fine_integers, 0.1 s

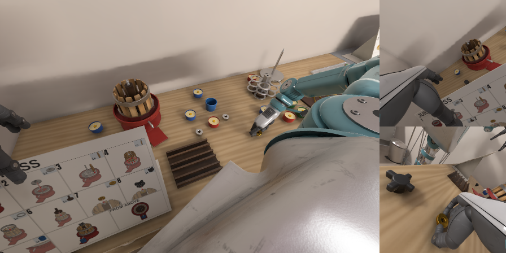R 192 -547 849, 0 0 -100, 26 97 0, 15, tips 17 25 106, 17 67 108, 6 44 66. L 400 69 1184, 0 1 -100, -99 16 0, 96, tips 15 12 123, 21 -106 124, 4 -106 125. Base. Head -43 52. Camera 107 -52 1407, 45 -42 -78, -68 -73 0
19238,-54731,84896,-4093,-31121,-5,1515,1703,2508,10611,1725,6684,10758,629,4362,6565,39983,6947,118423,-20271,23939,146,9600,1519,1201,12309,2118,-10566,12424,411,-10619,12530,0,0,0,-7517,9008

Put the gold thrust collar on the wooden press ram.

19349,-54588,86649,-4092,-31105,8,1120,1646,2655,10518,1754,6263,10599,628,4360,6449,39967,6960,118435,-20297,23919,145,9600,1519,1201,12309,2118,-10566,12424,411,-10619,12530,0,-1,0,-7501,9002
